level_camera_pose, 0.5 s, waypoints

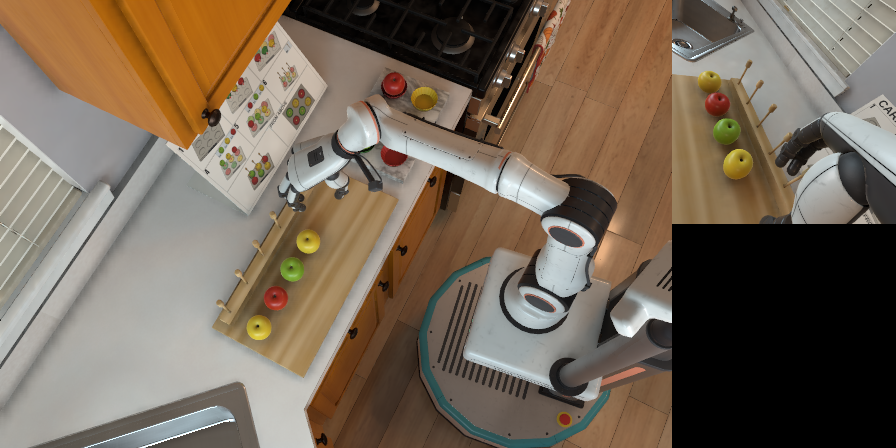R -146 1320 563, 0 100 -1, -98 0 -18, 68, tips 21 22 177, 34 111 178, 9 111 178, -14 57 94, -30 55 85. Base. Camera 1460, -8 93 35, 100 8 0
R463830391500600499402500482068t500500500i500500500m500500500r500500500l500500500 B500500500

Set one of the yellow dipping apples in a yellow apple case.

R454839373500600499401500484068t500499500r500500499
